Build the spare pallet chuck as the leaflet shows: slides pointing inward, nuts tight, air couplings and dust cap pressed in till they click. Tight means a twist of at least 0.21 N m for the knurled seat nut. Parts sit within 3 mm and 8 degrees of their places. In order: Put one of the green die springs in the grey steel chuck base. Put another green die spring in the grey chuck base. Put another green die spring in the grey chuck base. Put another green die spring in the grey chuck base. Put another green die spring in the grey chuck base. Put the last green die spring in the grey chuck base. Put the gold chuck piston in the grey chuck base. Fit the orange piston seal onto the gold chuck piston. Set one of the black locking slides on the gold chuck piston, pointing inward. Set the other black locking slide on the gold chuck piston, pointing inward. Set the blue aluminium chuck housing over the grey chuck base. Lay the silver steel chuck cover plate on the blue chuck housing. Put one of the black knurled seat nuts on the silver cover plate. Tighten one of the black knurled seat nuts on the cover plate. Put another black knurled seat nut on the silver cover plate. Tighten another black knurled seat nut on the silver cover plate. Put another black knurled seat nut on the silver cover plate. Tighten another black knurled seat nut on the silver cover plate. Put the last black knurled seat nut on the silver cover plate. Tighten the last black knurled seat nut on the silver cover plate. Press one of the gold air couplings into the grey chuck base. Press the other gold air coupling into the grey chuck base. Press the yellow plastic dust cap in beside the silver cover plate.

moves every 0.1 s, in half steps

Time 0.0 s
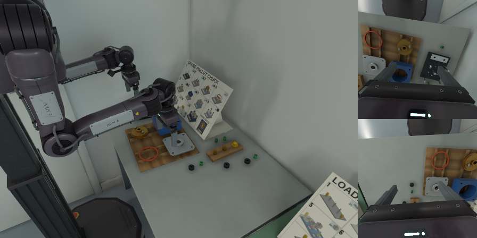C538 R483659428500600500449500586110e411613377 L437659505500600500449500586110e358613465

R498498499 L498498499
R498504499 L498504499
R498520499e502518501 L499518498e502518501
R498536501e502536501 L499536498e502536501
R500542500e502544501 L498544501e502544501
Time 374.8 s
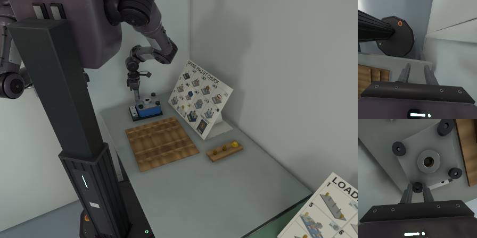C538 R432692552501600500504500400025e481599500 L370667517500600500448500585037e343601433

R495498497501602502500
R495498497502602501500
R495498497502602501500
R496498499502602501500
R496498499502602501500e484522471
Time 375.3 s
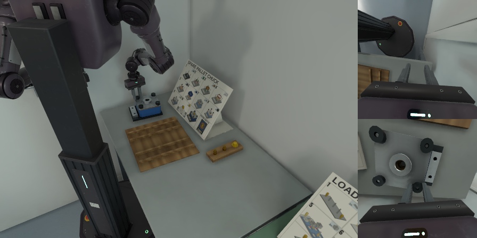C538 R431692552501600499414500449025e477606492 L370667517500600500448500585037e343601433

R496498499502602501500
R496498499502602501500
R496498499502604499500
R498498499502604499500
R498498501502602499500
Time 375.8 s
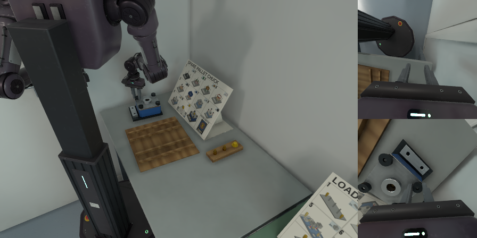C538 R431692552501600500410501543025e471612481 L370667517500600500448500585037e344601434

R498498499502602499500
R498498499502602501500
R499498498502602501500e480508474
R499498498502602501500
R499498498502596501512
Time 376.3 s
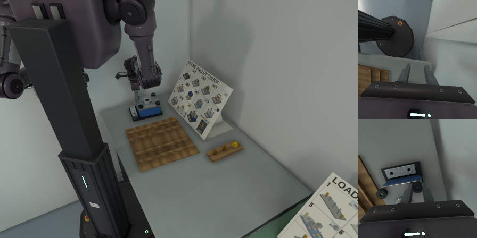C538 R431692552501600500485500599025e465615473 L370667517500600500448500585037e344601434

R499498498502560501500
hold
hold
R501498496500500500500
hold
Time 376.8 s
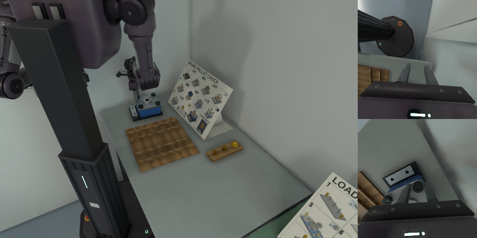C538 R431692552501600500502500600037e463616471 L370667517500600500448500585037e343601434

hold
hold
R500498500
hold
R500498500
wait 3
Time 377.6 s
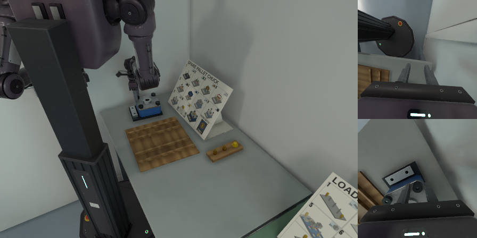C538 R431692552501600500502500600037e463616471 L370667517500600500448500585037e344601434

R501498498500456500500
R501498498500412500500
R502500499500400500500e525492528
R502500499500400500500
R502498499498400501500
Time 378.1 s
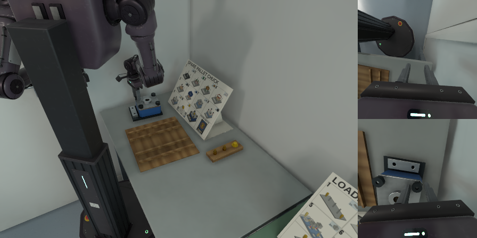C538 R431692553501600501436500576037e468614476 L370667517500600500448500585037e344601434

R499498498498398501500
R499498498500398500500e526480540
R501498498500400500500
R503498497498400501500
R501498498498400501500
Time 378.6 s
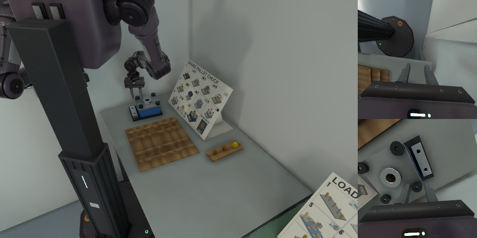C538 R431692552501600501400501498037e474609487 L370667517500600500448500585037e343601434

R499498498498400501500
R499500498500400500500
R499498498500400500500
R501498498500400500500
R502498499499400498500
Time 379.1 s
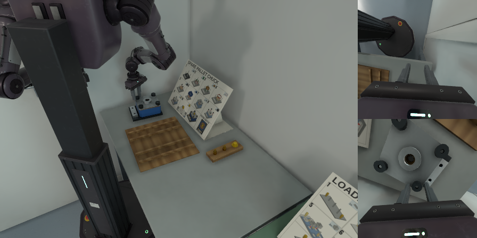C538 R431692552500600501454501411037e480602496 L370667517500600500448500585037e343601434

R499498498499400498500
R499498498498400501500
R501498498498398501500
R500498500500398500500
R499498498500398500500
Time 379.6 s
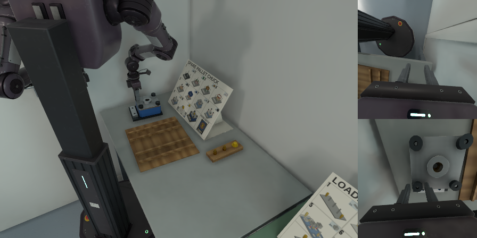C538 R431692553501600500549500413037e482595504 L370667517500600500448500585037e343601434

R499498498500400500500
R499498498500400500500
R499498498500398500500
R499498498500398500500
R499498498498400501500
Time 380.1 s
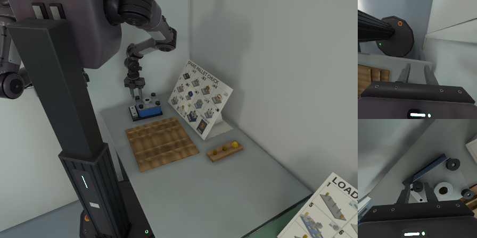C538 R431692553500600501600500492037e482588510 L370667517500600500448500585037e343601434

R501498498498400501500
R502498499500398500500
R499498498500398500500
R501498498500398500500
R501498498500400500500
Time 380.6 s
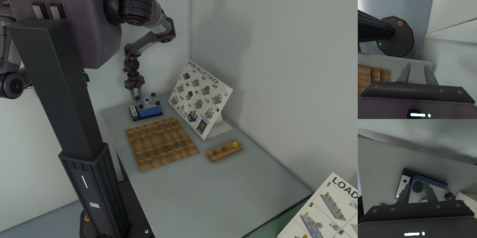C538 R431692552500600500562500578037e480580516 L370667517500600500448500585037e343601434

R499498498500400500500
R499498498500406500500
R502498499500442500500
hold
R501498498500498500500
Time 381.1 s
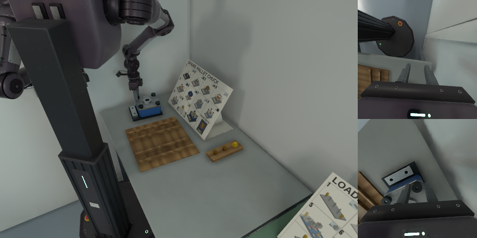C538 R431692553500600500502500600037e478574520 L370667517500600500448500585037e343601434

R501500496500500500463
hold
R501498498
hold
hold
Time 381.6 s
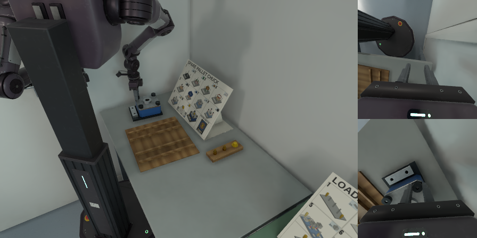C538 R431692552500600500502500600026e478575520 L370667517500600500448500585037e343601434

hold
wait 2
R499500498500546500500
R499500498500592500500
R499498498500606500500
R499498498502606499500
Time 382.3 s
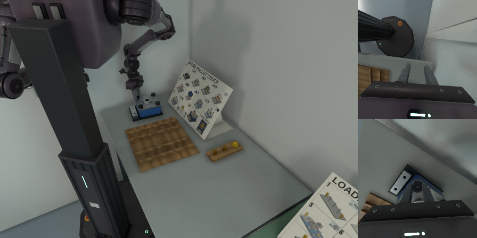C538 R431692552501600500545500589025e480579517 L370667517500600500448500585037e343601434

R499498498502606499500
R499498498502606501500
R499498496502604501500
R499498496502604499500
R499498496500606500500
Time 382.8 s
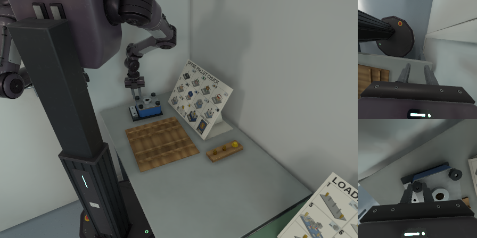C538 R431692553501600500600499499026e482587511 L370667517500600500448500585037e343601433

R499498496501600502500
R498500499501566502500
R498500499500524500500
hold
hold
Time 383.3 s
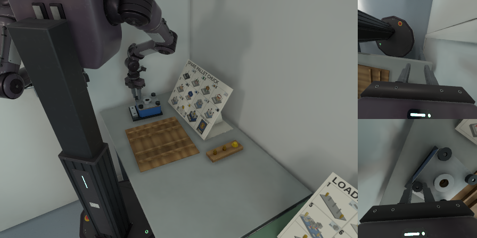C538 R431692552500600500588500453027e482591508 L370667517500600500448500585037e343601434

R499500498500500500510
hold
hold
hold
hold
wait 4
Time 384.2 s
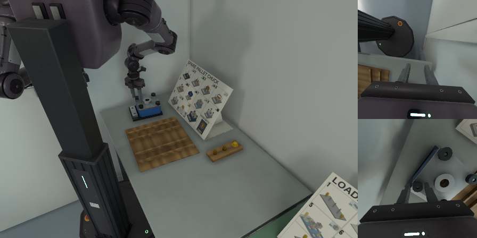C538 R431692552500600500588500453037e482591508 L370667517500600500448500585037e343601434

R499484498
R501470498
R511466489502494499500
R525468472500488500495
R545474452500482500500
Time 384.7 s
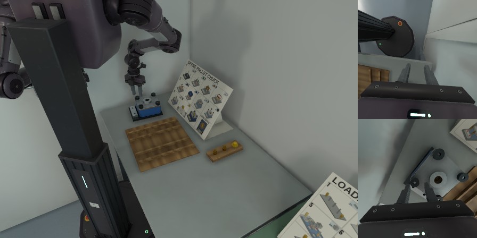C538 R434685550501600500590500457037e488589507 L370667517500600500448500585037e343601434

R562482439500478500500
R573490427498478501500e584482458
R576496423498480501500e584478451
R576498423500484500500
R574498423500488500500
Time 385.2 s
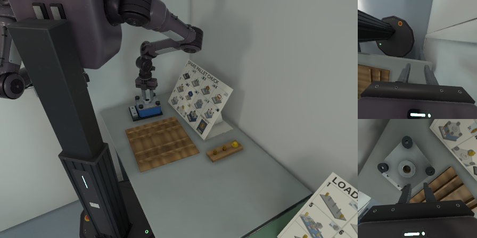C538 R453682531500600501597500475032e511585494 L370667517500600500448500585037e344601434

R574500423500492500500
R574500423
R574500425
R574500423
R574500423
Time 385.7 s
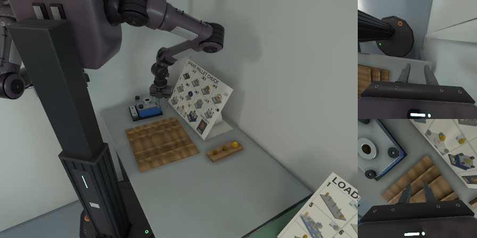C538 R473682512500600501598500478032e529576473 L370667517500600500448500585037e344601434

R574498425
R574498423
R574500425
R573500426
R572498424
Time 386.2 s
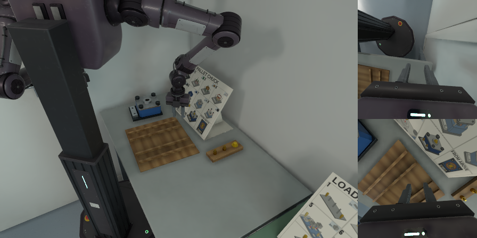C538 R494683492500600501598500478032e537561451 L370667517500600500448500585037e344601434

R572498424
R574498423
R574498425
R573500426
R574500423
